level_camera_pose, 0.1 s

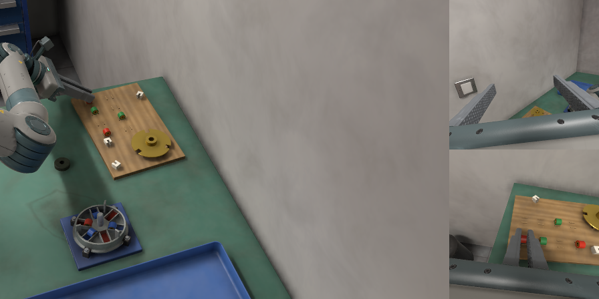R -238 1181 1339, 68 64 34, 44 1 -90, 13. L -419 759 1377, 95 7 -30, -30 -6 -95, 128. Camera 1222, 8 71 70, 99 -12 0
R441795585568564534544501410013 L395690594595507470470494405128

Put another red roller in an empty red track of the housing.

R441795585568564534544501410008
